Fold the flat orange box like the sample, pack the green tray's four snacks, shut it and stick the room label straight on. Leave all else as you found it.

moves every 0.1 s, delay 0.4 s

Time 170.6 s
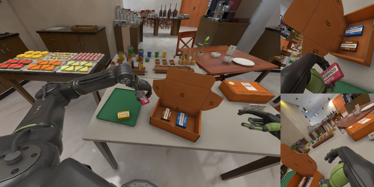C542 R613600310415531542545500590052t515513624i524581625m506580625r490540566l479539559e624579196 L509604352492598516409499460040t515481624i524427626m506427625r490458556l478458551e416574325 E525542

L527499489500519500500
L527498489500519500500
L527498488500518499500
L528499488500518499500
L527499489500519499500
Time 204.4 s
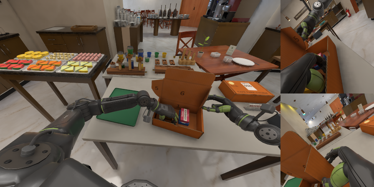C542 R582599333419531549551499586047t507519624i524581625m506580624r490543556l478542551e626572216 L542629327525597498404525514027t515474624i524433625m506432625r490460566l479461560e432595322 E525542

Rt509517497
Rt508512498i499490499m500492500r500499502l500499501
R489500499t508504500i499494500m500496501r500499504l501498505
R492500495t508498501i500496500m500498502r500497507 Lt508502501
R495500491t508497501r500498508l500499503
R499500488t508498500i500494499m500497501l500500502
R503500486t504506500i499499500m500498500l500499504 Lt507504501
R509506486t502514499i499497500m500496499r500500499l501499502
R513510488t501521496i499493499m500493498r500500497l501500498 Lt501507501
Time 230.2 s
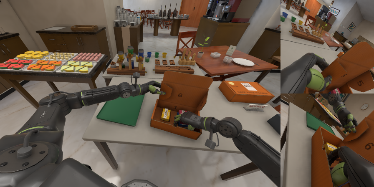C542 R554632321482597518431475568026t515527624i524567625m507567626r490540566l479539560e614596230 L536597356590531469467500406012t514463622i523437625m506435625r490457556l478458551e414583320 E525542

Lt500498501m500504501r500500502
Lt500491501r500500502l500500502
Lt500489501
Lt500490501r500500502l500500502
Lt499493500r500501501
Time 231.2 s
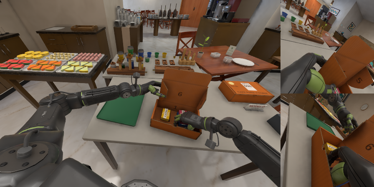C542 R554632321482597518431475568025t515527625i524567625m507567626r490540566l479539560e614596230 L536597356590531469467500406047t515484625i523422625m506422626r490459566l478460559e413583320 E525542

L483501498t500503500
Rt503496501 L482505499
L481511502
L483512506m500501499e490494495
L487511507e495512492
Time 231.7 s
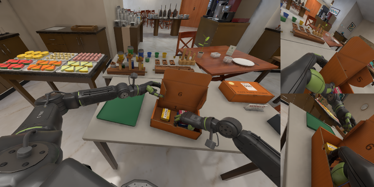C542 R554632321482597518431475568026t515527624i524567625m507567626r490540566l479539560e614596230 L531597356590531469467500406044t515481624i523422625m506422626r490460566l479461560e409580319 E525542

L481509506e491522484
L464503508500500500500
L461499507
L478498503
hold
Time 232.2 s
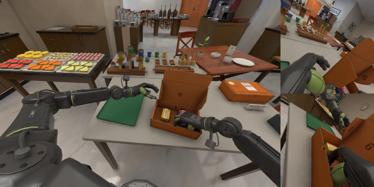C542 R554632321482597518431475568026t515526624i524567625m507567626r490540566l479539560e614596230 L523602358590531469467500406046t514484624i523422625m506423625r490460566l479461560e403580314 E525542

hold
Rt503497502
hold
R498507497 L500500500499500500500t501505500i500495500m500495500
R498490498 L501501504493500502500t501517500i500483500m500483500
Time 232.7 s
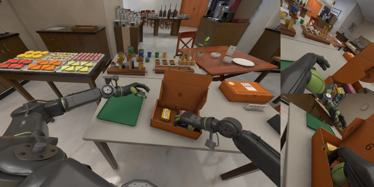C542 R554632321482597518431475568026t515526624i524567625m507567626r490540566l479539560e614596230 L511603361590531469467500405046t514484624i523422625m506422625r490460566l479461560e398583308 E525542

R497468498t503493501i500503501m500503500 L503502509486499503500t500523500i500477501m500477501
R492451499501501501500t500496500 L504502511483498504500m500482500
R486448496501502501500t498500499i500502500 L504503509482499505500
R483449496501507504500 L504503509482499505500
R483450497500512506500t498502499 L504503509482498504500
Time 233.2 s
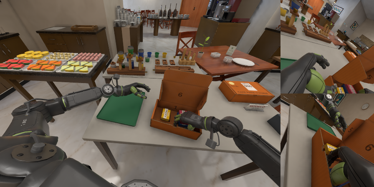C542 R554626320482597517431475568029t518523626i524568625m507568626r490540566l479539560e615594231 L511604363589530466468489406077t515498625i524406626m506407626r490460566l479461560e400581310 E525542

R484450498500515507500 L504503510482498504500
R485449501501516508500 L505503510482499505500
R486450503500516508500 L506503509482499505500
R487450505500516508500 L508503508482499504500
R488450506500516508500 L509503506482499504500
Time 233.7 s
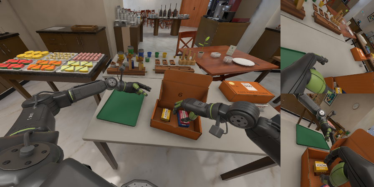C542 R545600320479595522445470578031t515524625i524569625m507570626r490540566l479539560e616587237 L514606368588525459473456415094t515508624i523399626m506399625r490460566l479461560e406579316 E525542

R488450506501516508500 L510502504482498505500
R488450505501516508500 L511502502482498505500e520494513
R489451506500516508500 L512501500482499504500
R493456516500516508500 L512500498482499504500
R498464527501516508500e481473524 L512500497482499505500
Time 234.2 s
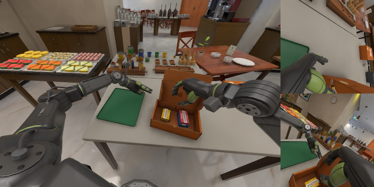C542 R538573324473592530476463590031t515524625i524570625m507570626r490540566l479539560e612578250 L518608372587518453480427435094t515508624i523399626m506399625r490460566l479461560e416578323 E525542

R505480537500516507500 L511500496482499505500
R512495544501516507500 L512500495482499504500
R515504547501516508500 L512500495482499504500
R515507545501515507500 L512500495482499504500
R510505528501510504500 L511499494488499503500
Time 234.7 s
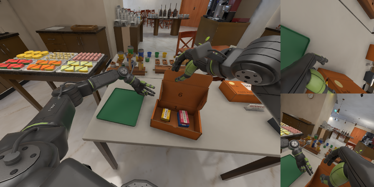C542 R536553336471587539509462592031t515524625i524570625m507570626r490540566l479539560e603565264 L524608371586509451489408463094t515508624i523399626m506399625r490460566l479461560e427576328 E525542

R504502509501504502500 L511499494494499502500
L511498494
L512499494
L512499495
L511500495
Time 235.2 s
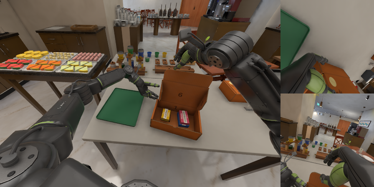C542 R542555354472584546531463587031t515524625i524570625m507570626r490540566l479539560e597566269 L530608369587502451495401487094t515508624i523399626m506399625r490460566l479461560e436576330 E525542

L507499497
hold
hold
hold
hold
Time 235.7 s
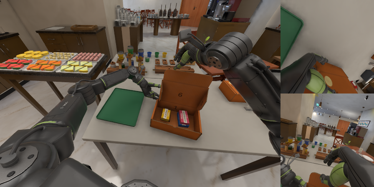C542 R542555354472584546531462587031t515524625i524570625m507570626r490540566l479539560e597567269 L535608367587502451496401488094t515508624i523399626m506399625r490460566l479461560e439577330 E525542

hold
R502498498
R502498497
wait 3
R501511499t500505500i500495500m500494500
R502524500
